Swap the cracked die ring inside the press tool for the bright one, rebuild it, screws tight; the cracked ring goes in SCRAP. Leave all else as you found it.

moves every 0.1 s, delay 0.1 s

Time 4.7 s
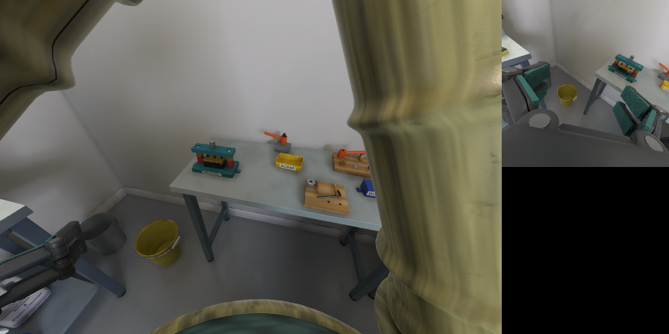C538 R424557278468539586595509531112e517467295

hold
R501501506499499499500
R503503515498497497500
R506505528495494495500
R509508540493492492500
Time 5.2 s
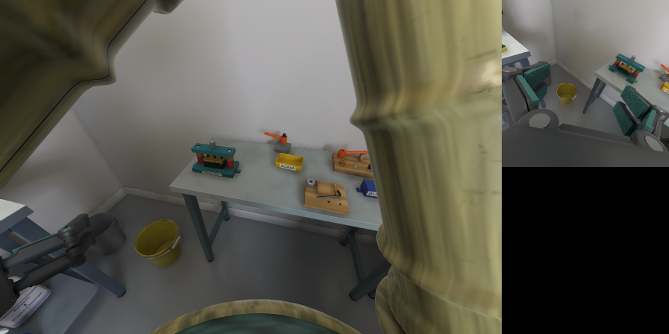C538 R426558287465546582593505536112e523470303

R511509548492490491500
R511509550491489491500
R511510551491489490500
R511510551491489490500
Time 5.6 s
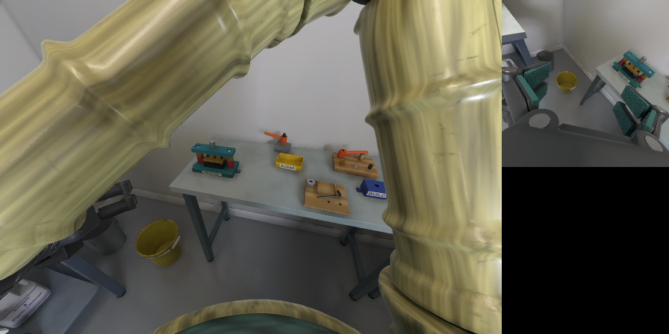C538 R430562307461560570587498549112e545481325

R511510550491490490500
R511509550491490490500e545535533
R511508551491489490500e542536530
R511509552491489490500e537534524
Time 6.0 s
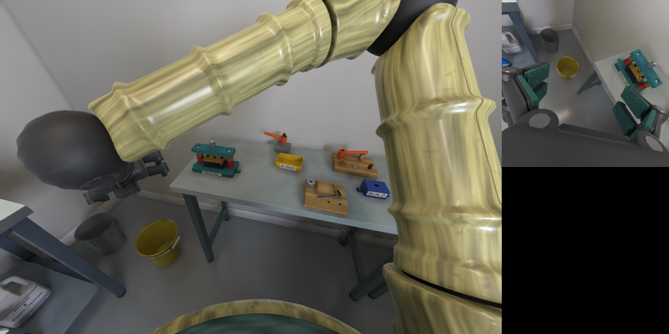C538 R435567332462576552576493565112e565496340

R511508551492490490500e531532520
R511508550492490490500
R511508550491489490500
R511507551492489491500
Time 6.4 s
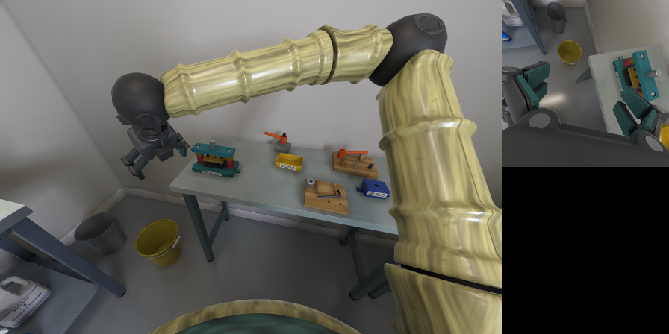C538 R440570352467587537564492576112e577509348

R511506551493490491500
R511507550494491491500e503523513
R511507551495492491500e499522512
R511506552495492491500e495519510
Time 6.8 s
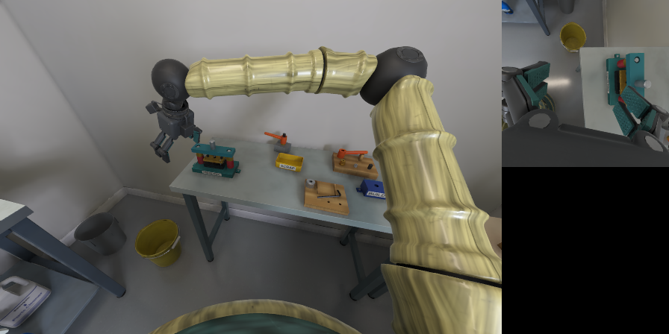C538 R445574375475594523551493586112e579520354

R511505551495491491500
R511505551495491491500
R511505551495491491500
R511505551495491491500
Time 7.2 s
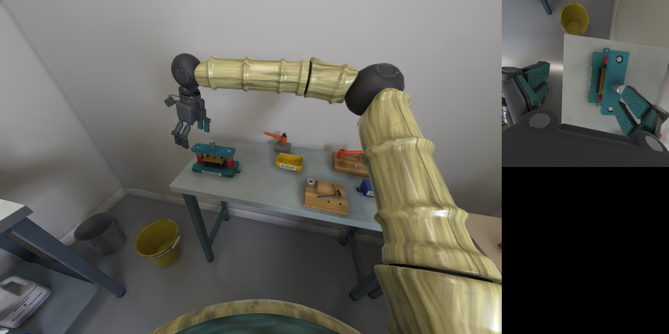C538 R450576400486599510536496593112e573527358

R510507548495491491500
R509511544495491490500
R507514533496492491500
R503516518497495494500
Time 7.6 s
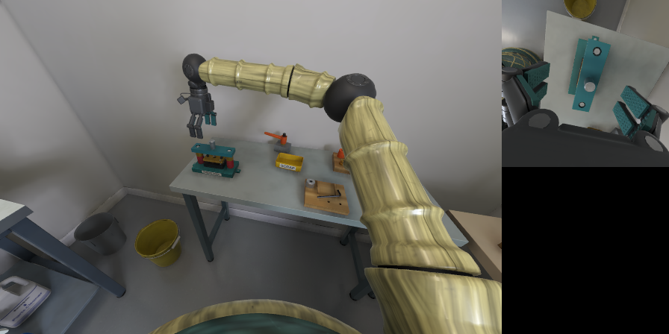C538 R454581416497600501524500597112e562533361

R501512507499497497500
hold
R499500500
hold
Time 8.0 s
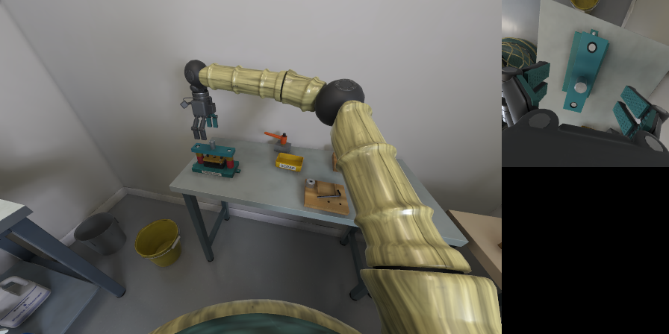C538 R454584419500600500521501598112e560534362

hold
hold
R504508497500501500460
R508518496
R511525495
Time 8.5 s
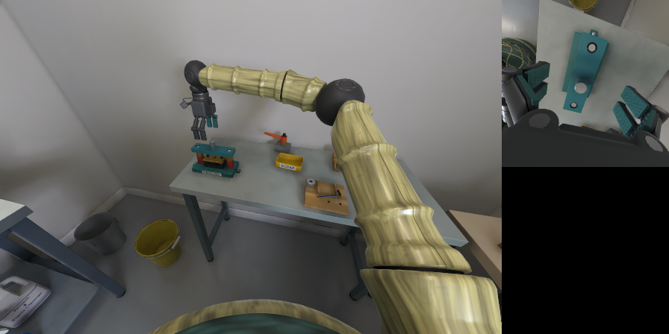C538 R456586418500600500522500597108e562536362

R511527495
R506525496e510513504
R502521499e504513504
R500518500
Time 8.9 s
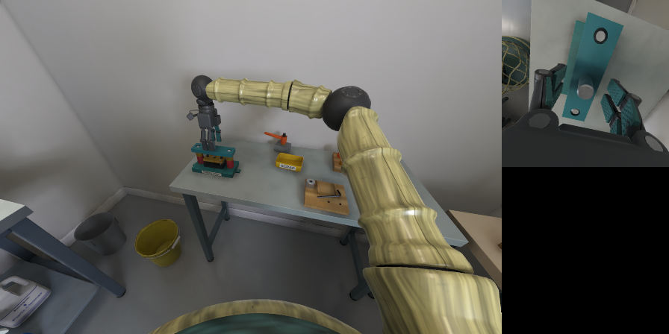C538 R459599416500600500522500597072e567541364

R500515500
R500508499
R500503499
hold
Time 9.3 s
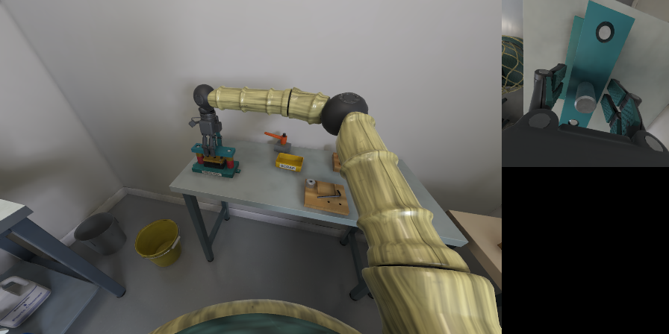C538 R459603416500600500522500597072e567543364

R500500500500500500460
R500499500500500500460
R500499500500500500460
R500500500500500500460
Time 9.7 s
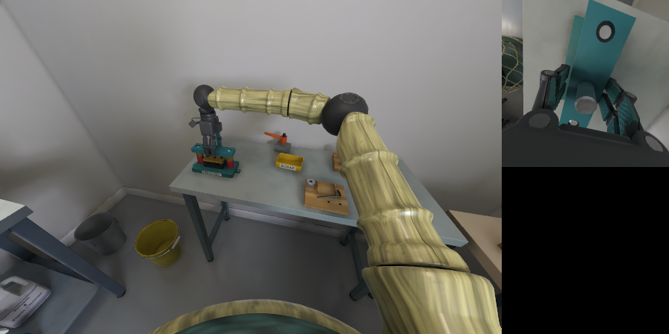C538 R459603416500600500522500597053e567543364

R499500500500500500490
R499500500500500500490
R499500500500500500490
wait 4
R500496499
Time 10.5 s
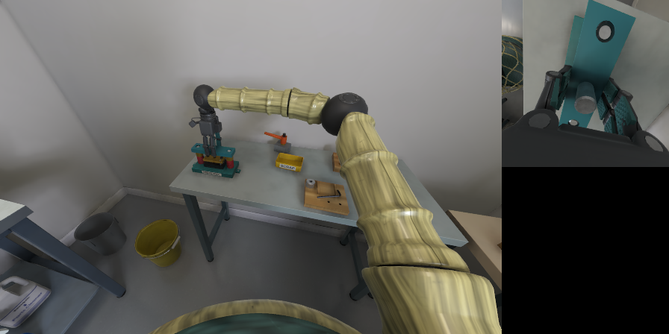C538 R459603416500600500522500597053e567543364

R500493500
R500490500
R500487499
R500486499501500500500
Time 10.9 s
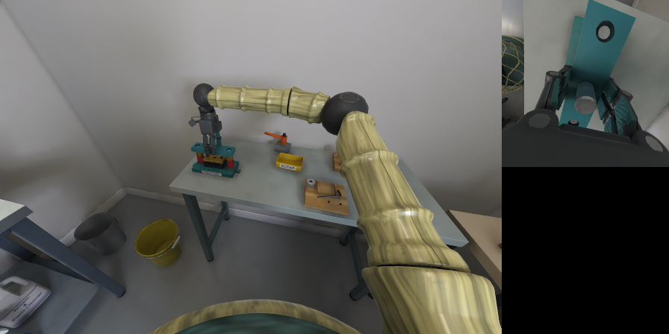C538 R459600416500600500522500597053e567542364

R500483500
R500481500
R500481499
R500480499
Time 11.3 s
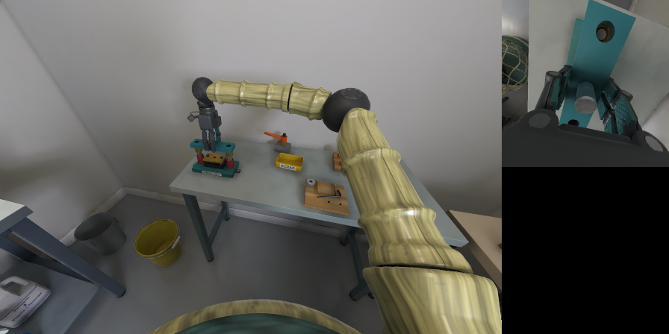C538 R459595416500600500522500597053e567539363

R500480500
R500479500
R500480499
R500482499
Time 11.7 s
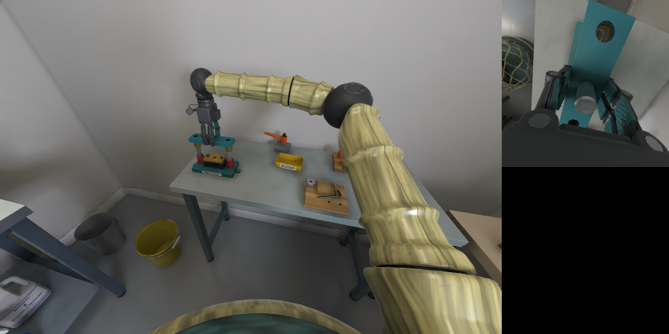C538 R459588416500600500523500597053e566536362

R500486499
R500491499
hold
hold
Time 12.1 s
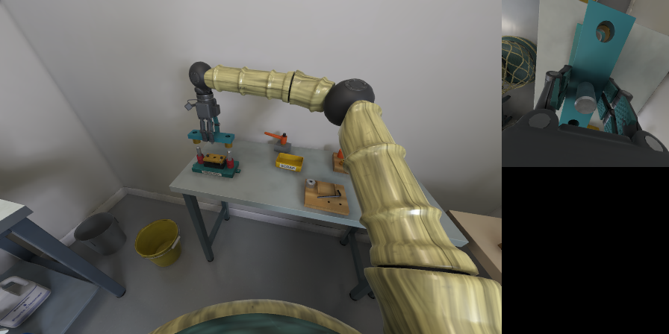C538 R459585416500600500523500597053e566534361

hold
hold
hold
R500495499
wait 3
R504496494
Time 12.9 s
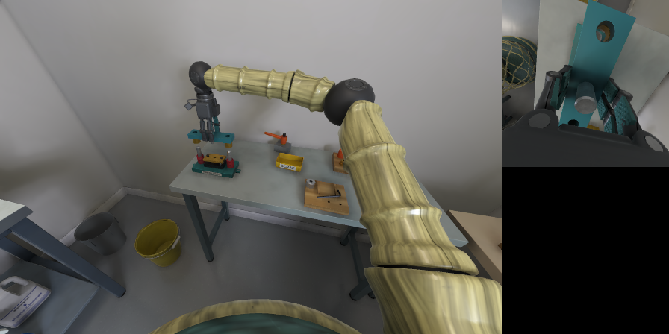C538 R459585416500600500523500597053e566534361

R509495489
R517493482
R522493476
R529494470
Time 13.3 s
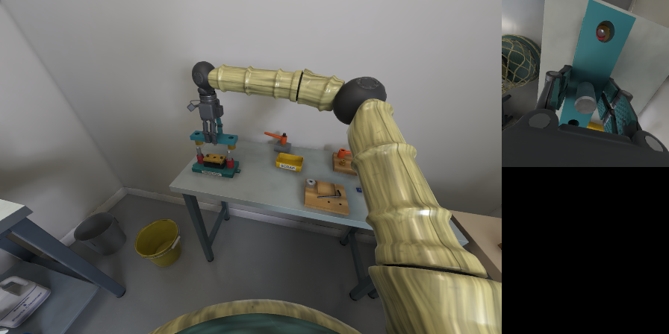C538 R467584407500600500523500597053e575532360

R533495466e542498491
R536496464
R536496464
R535496464
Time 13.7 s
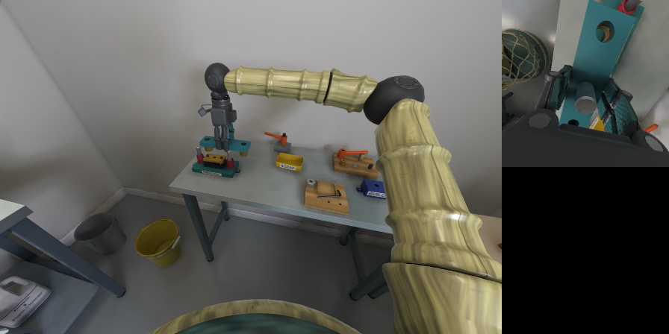C538 R481584394500600501523499597053e594531355

R533497465
R528502470
R522509478
R513519486
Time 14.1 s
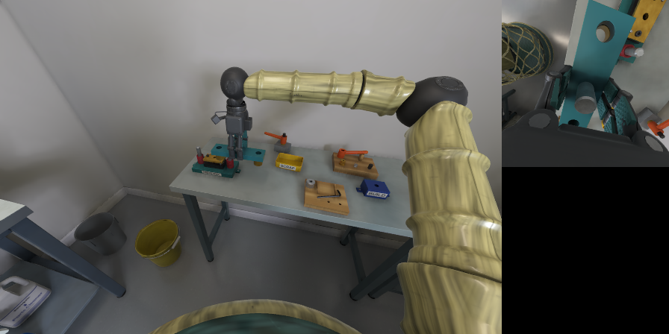C538 R494586381500600501523500597053e609532349

R507528492e509516502
R503535497
R500537499
R499536499
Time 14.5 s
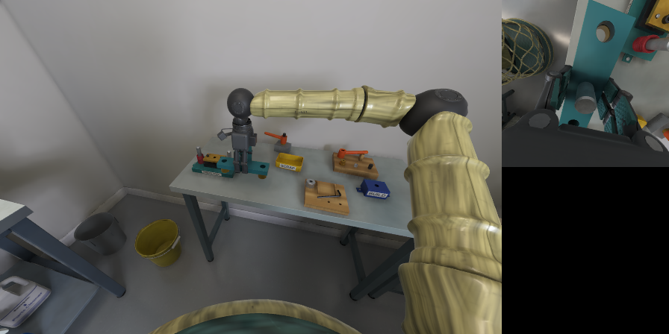C538 R495602379500600500523500597053e612539351

R500533499
R500526499
R500519499
R499512499e500510503
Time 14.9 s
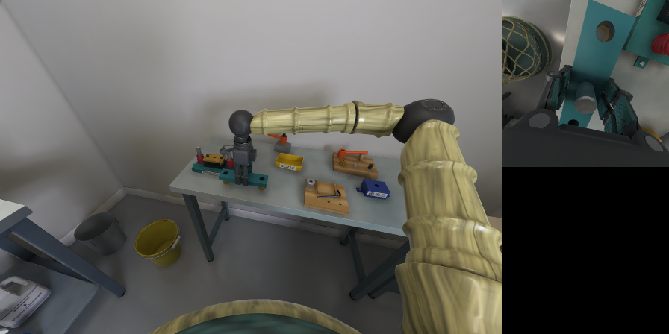C538 R495617379500600500523500597053e611545353

R500507499e500508502
R500505499
R500504499
hold
